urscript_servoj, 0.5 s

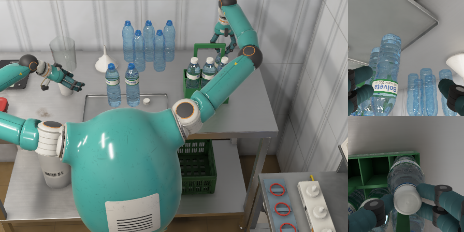R joints 114 88 -94 71 -73 100 -74, 470 -506 234, 0 -2 -100, -18 -98 2, 20, tips 0 -19 144, 12 19 146, -12 17 145. L joints 73 87 -52 122 -67 48 74, 439 148 184, 28 -66 -69, 91 40 -2, 73, tips 0 45 145, 12 -45 146, -12 -44 146. Torso joints 477. Base. Camera -1000 70 1384, 68 -17 -71, -21 -98 3
servoj([1.9846, 1.5395, -1.6445, 1.2372, -1.2723, 1.7366, -1.2982]) # right
rq_move(214) # right
set_thumb([0.000, -0.019, 0.144]) # right
set_index([0.012, 0.019, 0.146]) # right
set_middle([-0.012, 0.017, 0.145]) # right
servoj([1.2799, 1.5166, -0.9025, 2.1306, -1.1714, 0.8408, 1.2834]) # left
rq_move(108) # left
set_thumb([0.000, 0.045, 0.145]) # left
set_index([0.012, -0.045, 0.146]) # left
set_middle([-0.012, -0.044, 0.146]) # left
set_torso([0.477])
set_base([0.000, 0.000, 0.0000])

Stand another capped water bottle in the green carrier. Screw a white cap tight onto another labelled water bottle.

servoj([1.9799, 1.5424, -1.6440, 1.2420, -1.2723, 1.7318, -1.2975]) # right
rq_move(198) # right
set_thumb([0.000, -0.024, 0.144]) # right
set_index([0.012, 0.024, 0.146]) # right
set_middle([-0.012, 0.022, 0.145]) # right
servoj([1.4107, 1.3228, -0.9826, 2.2155, -1.4783, 0.8343, 1.6780]) # left
rq_move(107) # left
set_thumb([0.000, 0.046, 0.145]) # left
set_middle([-0.012, -0.045, 0.146]) # left
set_base([0.000, 0.000, -0.0002])
